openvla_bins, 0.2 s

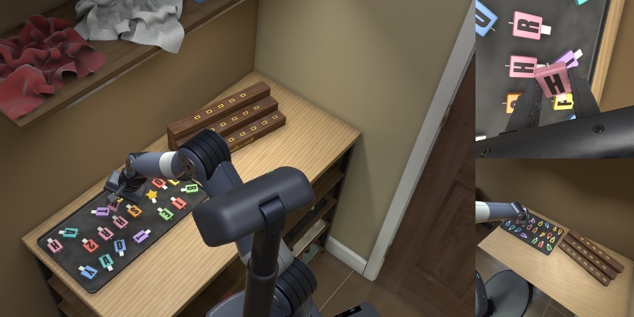R -372 136 1682, -48 53 70, -85 -47 -23, 31. Base. Camera 1461, 4 -67 -74

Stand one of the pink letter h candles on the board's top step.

152 98 142 109 145 175 64 128 128 128
